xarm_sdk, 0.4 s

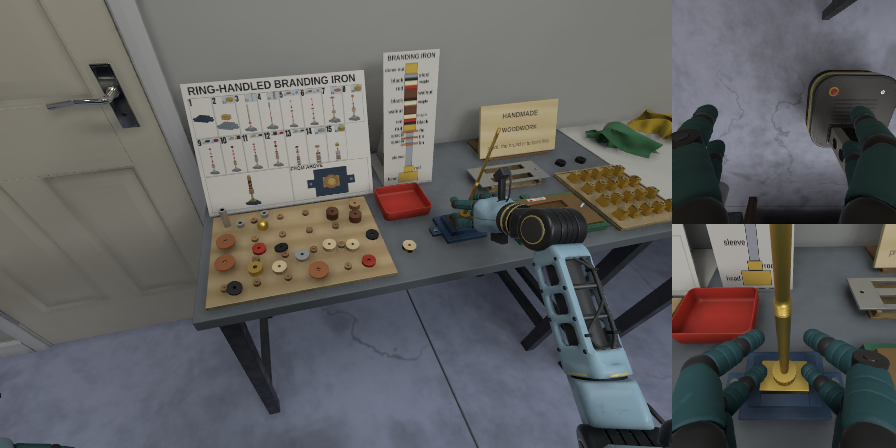R 571 -407 846, 85 1 -53, 1 -100 0, 33, tips 19 -24 131, 19 25 131, -19 24 131, -19 -24 131. L 251 369 789, 0 0 -100, 0 -100 0, 112, tips 19 66 131, 19 -66 131, -19 -66 131, -19 66 131. Base. Head -12 45. Camera 131 -16 1302, 69 -15 -71, -21 -98 0
right.set_servo_cartesian([570.8, -406.8, 846.0, -179.7, -57.9, 0.4])
right.set_gripper_position(252)
right.move_thumb(18.6, -24.4, 131.1)
right.move_index(18.6, 24.8, 131.4)
right.move_middle(-18.6, 24.4, 131.5)
right.move_ring(-18.6, -24.5, 131.3)
left.set_servo_cartesian([250.8, 369.4, 788.5, 179.9, 0.1, 0.0])
left.set_gripper_position(850)
left.move_thumb(18.6, 66.1, 131.0)
left.move_index(18.6, -66.1, 131.0)
left.move_middle(-18.6, -66.1, 131.0)
left.move_ring(-18.6, 66.1, 131.0)
base.move(0.0, 0.0, 0.0)
head.move(-11.9, 44.9)

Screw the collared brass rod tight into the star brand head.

right.set_servo_cartesian([570.9, -406.8, 846.0, -179.7, -57.9, 0.4])
right.set_gripper_position(203)
right.move_thumb(18.6, -21.4, 131.1)
right.move_index(18.6, 20.8, 131.4)
right.move_middle(-18.6, 10.3, 130.0)
right.move_ring(-18.6, -10.5, 130.9)
left.set_servo_cartesian([250.6, 369.5, 788.6, 179.9, 0.1, 0.0])
